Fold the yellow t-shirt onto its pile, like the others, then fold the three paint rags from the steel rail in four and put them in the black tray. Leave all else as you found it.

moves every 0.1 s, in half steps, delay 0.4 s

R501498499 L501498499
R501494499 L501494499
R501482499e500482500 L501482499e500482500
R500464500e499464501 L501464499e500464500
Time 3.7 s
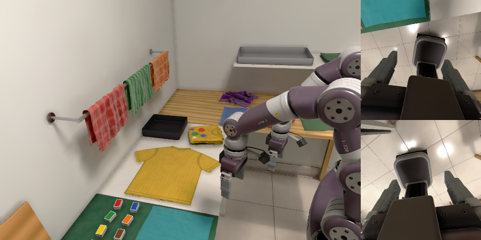C527 R592665465500600500558500581094e634556446 L538645412499600500559500581094e584554373

R500452500e501454499 L503450500e501454499
R501448499e506454497 L503448500e503456497
R501452499e504456499 L501452499e501458499
R503456500e501458499 L501456499e500458500
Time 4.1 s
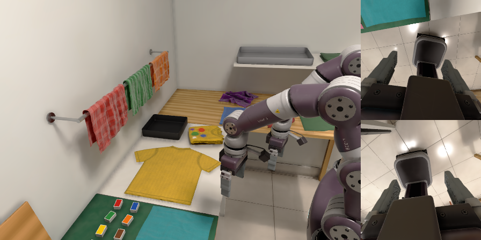C527 R592661465500600500558500581094e635552446 L537641412499600500559500581094e585550373

R503456500e500458500 L500458500e500458500
R501462499e497460500 L500462500e499460501
R501474499e490466504 L501472499e496462504
R501488499
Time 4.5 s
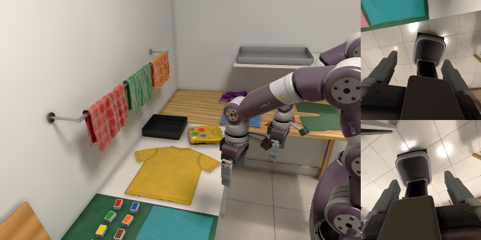C527 R592651465499600500558500581094e636542446 L538630412499600500559500581094e585541373

hold
hold
hold
hold
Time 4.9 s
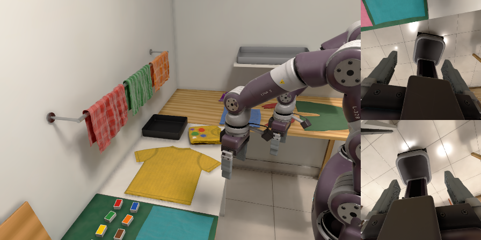C527 R592645465500600500558500581094e634536446 L538625412499600500559500581094e584533374

B501499501
B505495503
B511489508
B519482514
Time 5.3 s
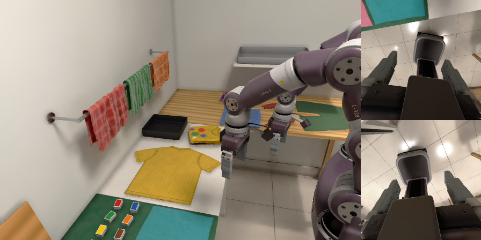C527 R592645465500600500558500581094e634536446 L538625412499600500559500581094e584534373

B527475519
B533469523
B539464527
B543460530
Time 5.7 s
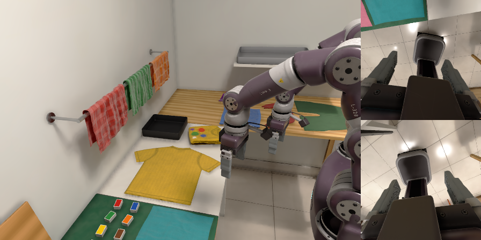C527 R590645469499600501556500583094e632536452 L536625415499600501557500582094e584534378

B547457533
B549455534
B550453535
B550453535
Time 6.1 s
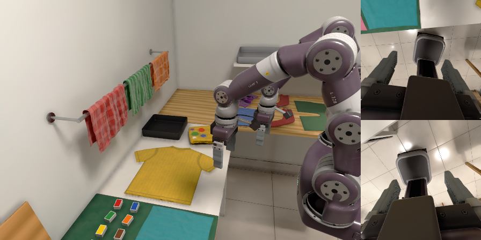C527 R579645487499600500550500587094e622536473 L530625429499600501550500587094e580534395

B550454535
B547457533
B543460531
B539464528
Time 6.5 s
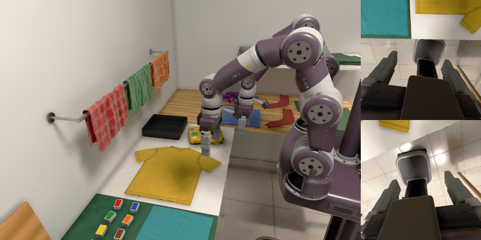C527 R562645509500600500540500592094e607536499 L520625446499600500541500591094e573534418

B534469524
B528474519
B520480514
B513487509
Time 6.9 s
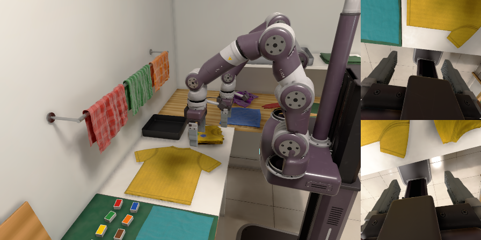C527 R546645527500600500532500595094e592536521 L509625460499600500532500595094e566534437

B506495504
hold
hold
hold
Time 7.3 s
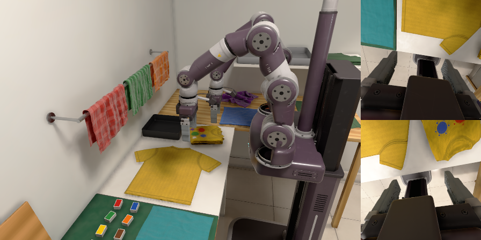C527 R537646535500600500527500596094e584536531 L504625467499600500528500596094e561534446

R499500503
hold
hold
hold
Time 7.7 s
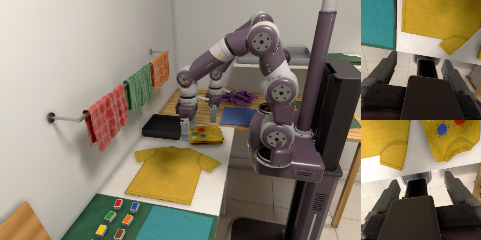C527 R537645534499600500527500596094e583536532 L504625466499600500528500596094e561534446

R501506488500500500494 L502512495501500502494
R502516479501500502489 L502528490501500502489
R502524471 L500540487502500504500
R502528466501500502494 L501546484502500504494
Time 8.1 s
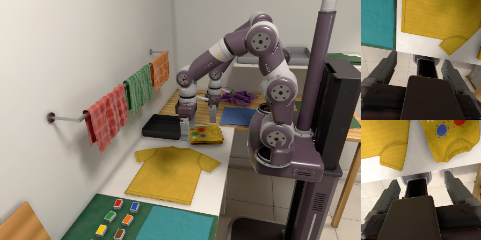C527 R537645535500600500527500596094e583536532 L503625466499600500528500596094e560534446

R502532462 L502554481500500504500
R504536461500500504495 L502560479501500506495
R503540459 L502564479501500506500
R503542459500500504494 L503568477501500506494
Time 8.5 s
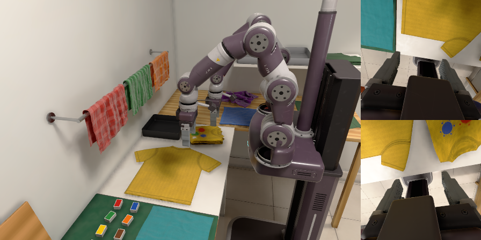C527 R537650529499600501527500596077e579537530 L503633464498600501528500596077e558535446

R503546459500500504500 L501570478503500505500
R502548462500502504494 L503572477503500505494
R504550465500502504500 L502574475501500506500
R505550467500500504495 L500574476501500506495
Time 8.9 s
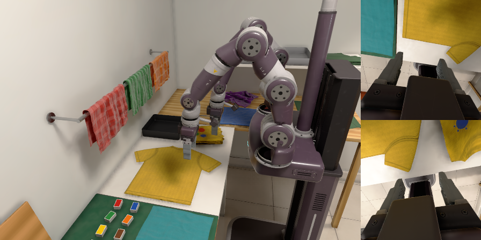C527 R537659520496600502527500596066e573541525 L503648459494600502528500596066e551538447

R505550472500500504500 L501572478501500506500
R504552474501500506494 L501570478502500508494
R503550479501500506500 L502566479502500508500
R505546482501500506494 L503562479501500506494
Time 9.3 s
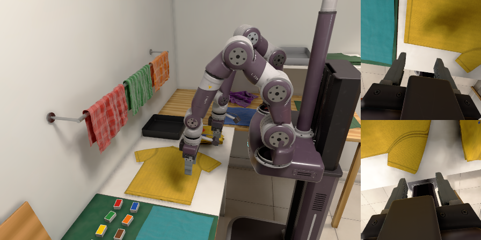C527 R537670512494600502528500596055e566548518 L503664454490599503528500596055e541546446

R506542484501500506500 L502556481500500504500
R505538487501500506495 L501548484500500504495
R503532492 L503540488502500504500
R502526495 L502532490502500504500
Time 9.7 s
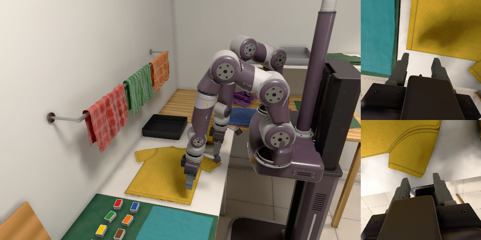C527 R538681507490599503528500596043e564558514 L503679449486599504528500596043e534557444

R501514497501498502500 L502518495
hold
hold
hold
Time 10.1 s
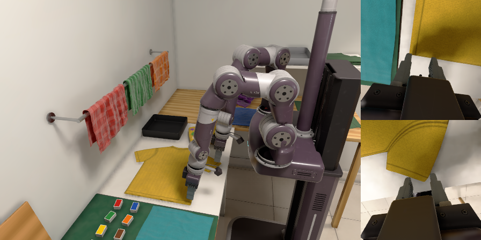C527 R538689505488599504528500596038e566566512 L503689446484599505528500596038e537567442

hold
hold
R503498501
L503496501
R503498501
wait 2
R500500500499500498500 L501500502499500498500
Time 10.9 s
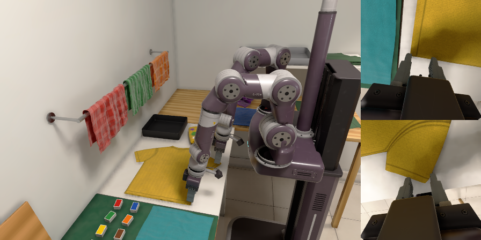C527 R538689505487599504528500596038e567567512 L503689446483598505528500596038e537568442

R498504501498500496500 L499502503497500495500
R496508502497502493500 L497506503498500490500
R496512500496500491500 L497510503497500488500
R496514500497500488500 L497514503496500486500
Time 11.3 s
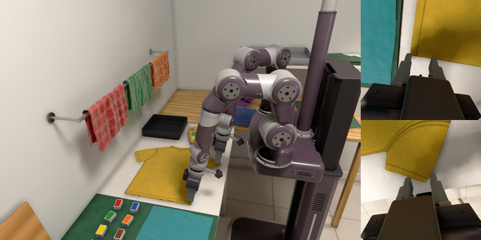C527 R538689505487599504527500596038e566567512 L503689446484599505528500596038e537568442

R497518499497500488500 L500518504496500486500
R498520501498500490500 L499518503497500488500
R500518500497500495500 L501518502497500493500
R503514501 L503516501497500495500
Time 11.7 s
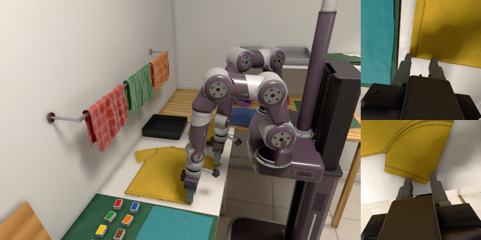C527 R537692505494600502528500596038e556567510 L502692447492600502528500596038e524567444

R503510501499500498500 L503512501
R503508501
R503508501
hold
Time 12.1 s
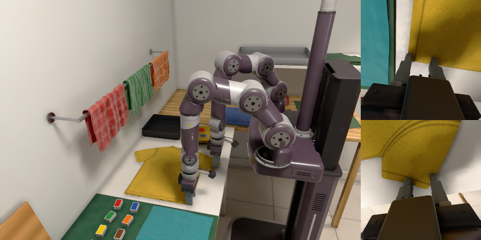C527 R536696505499600500528500596038e547569508 L502696447499600500528500596038e515570446

hold
R503504501 L503506501
R503502501501500497493 L503502501499500498493
hold
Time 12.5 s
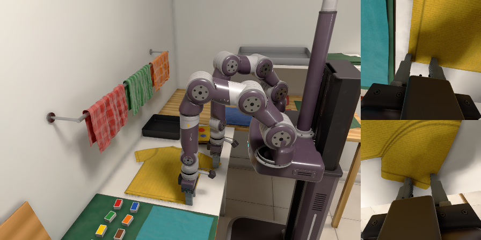C527 R536696505499600499528501596038e545569508 L502696447499600500528500596038e515570446

hold
hold
hold
R503502501502500499494 L501502502500500500494
hold
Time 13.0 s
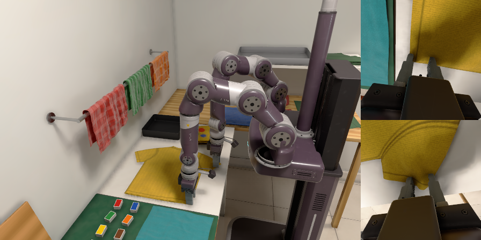C527 R536696505500600500528500596031e544569508 L502696447500600500528500596032e515570446

hold
R503502501500500500500
R503502501500500500493 L503502501500500500493
hold
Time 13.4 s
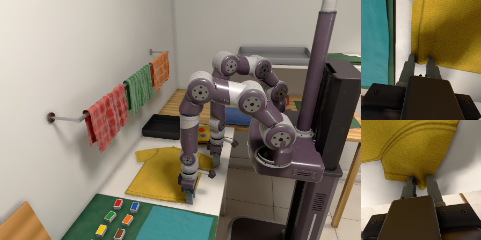C527 R536696505500600500528500596026e545569508 L502696447500600500528500596026e515570446

hold
hold
R501502502502500499492 L503502501500500500492
hold
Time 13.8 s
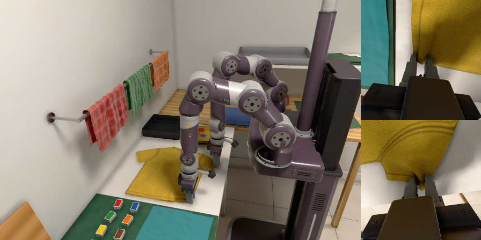C527 R537696505500600500528500596019e545569508 L502696447500600500528500596019e515570446

R503502501500500500500
hold
R501502502500500500496 L503502501500500500495
hold
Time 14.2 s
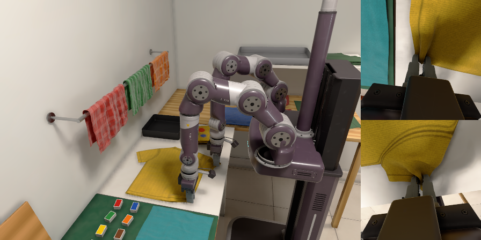C527 R537696505500600500528500596012e545569508 L502696447499600500528500596012e515570446

hold
hold
hold
hold
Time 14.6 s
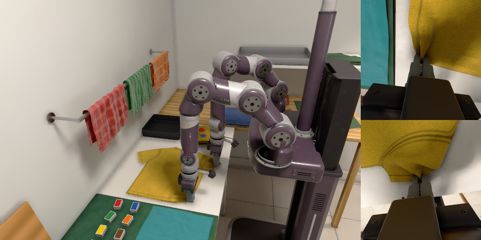C527 R537696505500600499528501596006e545569508 L502696447499600500528500596007e515570446

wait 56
R499494503e508496503 L500498500499500498500
R497484503e514488507 L500492500
R493476503499500498495e510480508 L501488502e504496498
R490470502e508478512 L499484503499500498500
R486468504 L496482502
R483468506499500498500 L495480503499500498500
R479466507 L493478503499500498500
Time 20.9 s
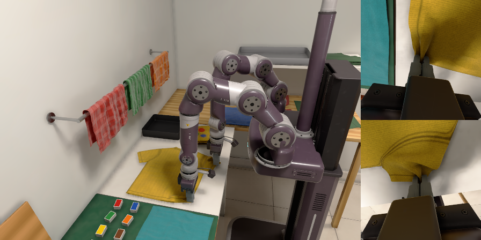C527 R536694505499600500528500596006e546567509 L502695447500600499528500596006e516569446

R476466509499500498500 L493480503
R471464509499500498500 L490480502500500496500
R467462511499500498500 L486478504499500494500
R462460513500500496500 L481478507497500493500
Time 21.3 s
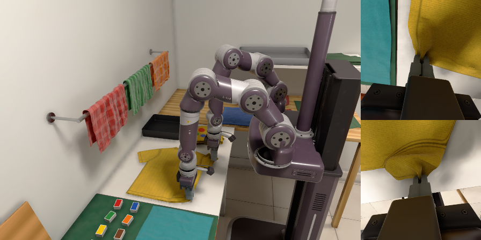C527 R532687506501600500528500596004e548561512 L501691448502600499528500596006e518566446

R454460515500500496500 L477478508497500493500
R448464517500500496500 L471478509498500492500
R445470519498500496500 L468482508498500490500
R444480517498500496500 L468490508498500490500
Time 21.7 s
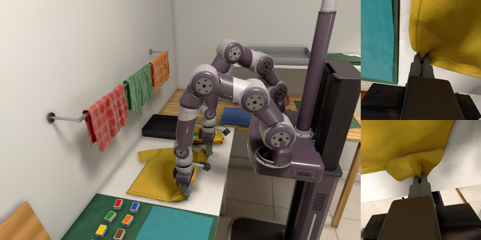C527 R526679508503600499528500596004e550557516 L498687448505600499528500596006e518564447

R446494516498500496500 L471496509497500493500
R446510516500500496500 L471502509497500493500
R448520515 L471508509496500491500
R450530516499500498500 L473514508498500490500
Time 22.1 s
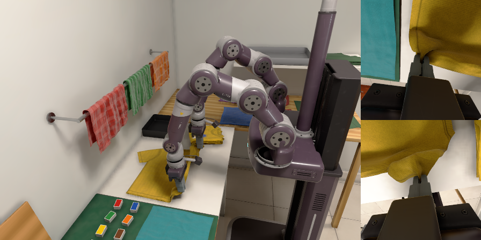C527 R514672512506600498528500596004e548557520 L491683450512599497528500596006e517565448

R452532515498500496500 L477516508498500492500
R458532515498500496500 L481514507497500495500
R464530512499500498500 L485512505497500495500
R469528510499500498500 L486510504497500495500
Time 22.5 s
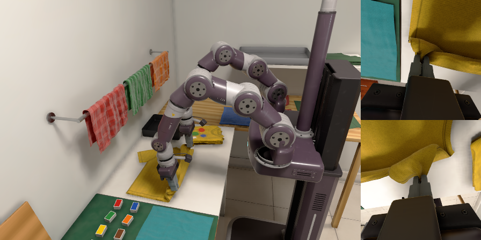C527 R502675515510599498528500596004e540566522 L485684452519598494528500596006e512571450

R473528508499500498500 L489510505497500495500
R476526509499500498500 L491512504498500496500
R479526507499500498500 L491510504499500498500
R484524508499500498500 L493508503498500496500
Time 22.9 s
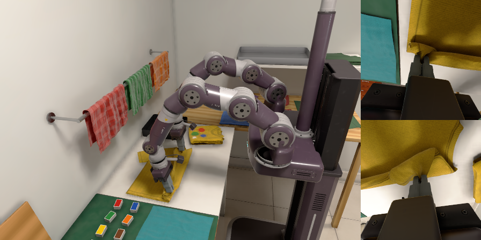C527 R493682518513599496528500596004e533576524 L480687453524597493528500596006e509578451

R487522506 L496508502
R489518505500500500500 L498508501499500498500
R493514503499500498500 L498506501499500498500
R496508502 L498502501
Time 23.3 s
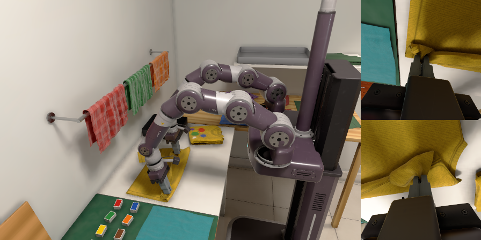C527 R487688519516599496528500596004e529585525 L478690454527596492528500596006e506582452

hold
hold
hold
hold
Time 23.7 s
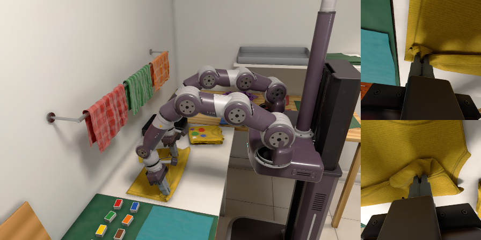C527 R485692520517598495528500596004e528590526 L477691454529595491528500596006e505585452

hold
R508488498501500502500 L506494499501500502500
R516476497 L510488498502500504500
R524468495502500504500 L514482496503500505500
R530464493 L514480498502500508500
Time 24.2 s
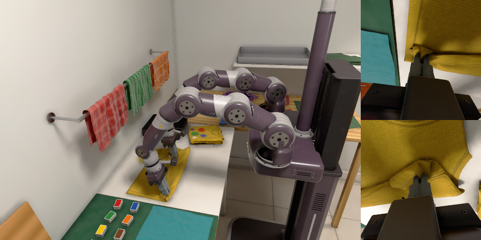C527 R485692520517598495528500596004e528590526 L477692454529595491528500596006e505585452

R533462491502500504500 L516480497502500508500
R538462491502500504500 L518480496502500508500
R542462490500500504500 L523480494502500510500
R549464486500500504500 L525480493502500510500
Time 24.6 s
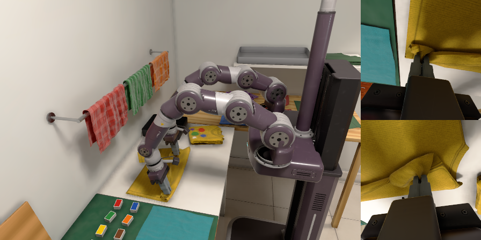C527 R489686519514599496528500596004e531581525 L479689454526596493528500596006e508579451

R557464485502500504500 L532482492502500510500
R561464485502500504500 L535484490502500510500
R565468483502500504500 L539488489502500510500
R567478483502500504500 L539490489502500510500
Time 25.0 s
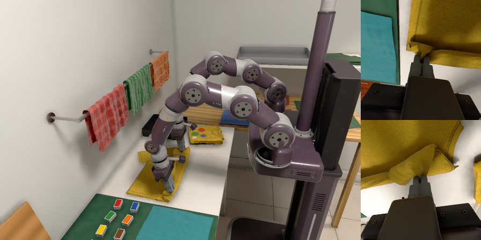C527 R497678516510599496528501596004e538569523 L483685452519598494528500596006e512572450

R567494483502500504500 L537498490502500510500
R562510482502502504500 L537506490502500508500
R561526485 L535514490503500505500
R560538486502500504500 L533520491503500505500
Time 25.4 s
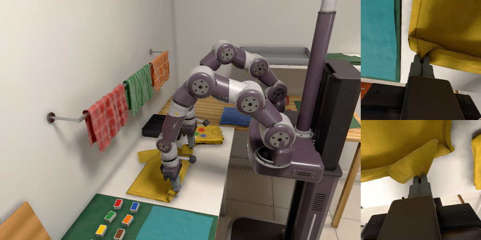C527 R511672512507600498527500596004e547558520 L491683450511599497528500596006e517564448

R557542485 L531524490502500508500
R553542487500500504500 L529524491502500508500
R546540490500500504500 L527522492
R540536491 L523518494500500504500
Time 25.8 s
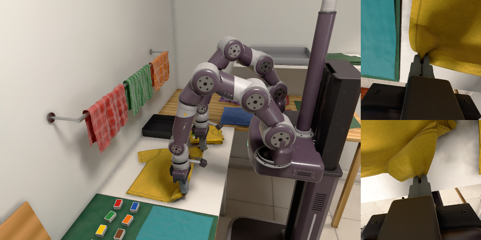C527 R524678509504600499528499596004e550557516 L498686448506600499528500596006e519563446

R536532492 L520516495
R532530494501500502500 L518514496
R526526495 L515512495
R523524494 L514510496501500502500
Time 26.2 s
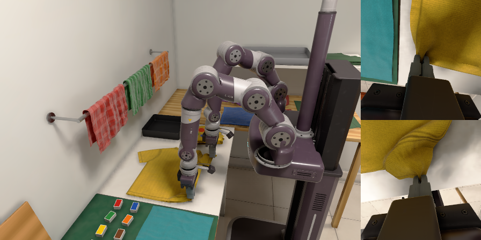C527 R533687506501600500528500596004e549562512 L504691446501600499528500596006e518566445

R520522495 L510508498
R514518498499500503510 L508508498501500502508
R509508500 L506504499
L504500500500500500500
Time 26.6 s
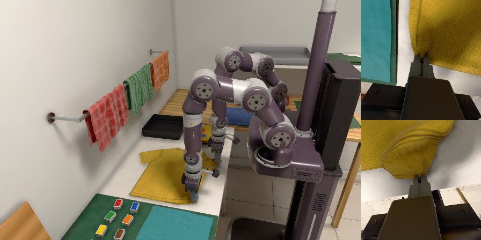C527 R539693504501600500528500596004e548566508 L507694445500600500528500596006e518568444

Re514502507
R501500502500500500510 L501498502500500500510
hold
R502498499500500500510 L500498500500500500510
